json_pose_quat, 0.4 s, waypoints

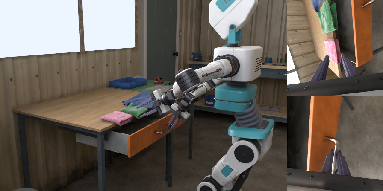R 456 0 682, 50 0 -87, -87 0 -50, 14. L 482 314 871, 87 1 -50, -50 0 -87, 43. Base. Camera -344 1608 1303, 52 -83 -22, -85 -53 0
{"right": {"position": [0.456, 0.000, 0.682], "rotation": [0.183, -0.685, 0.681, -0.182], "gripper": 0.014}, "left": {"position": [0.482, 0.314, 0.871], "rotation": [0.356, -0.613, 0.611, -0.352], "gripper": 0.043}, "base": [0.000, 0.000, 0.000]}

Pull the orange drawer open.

{"right": {"position": [0.353, -0.001, 0.676], "rotation": [0.081, -0.704, 0.701, -0.082], "gripper": 0.000}, "left": {"position": [0.481, 0.314, 0.872]}}
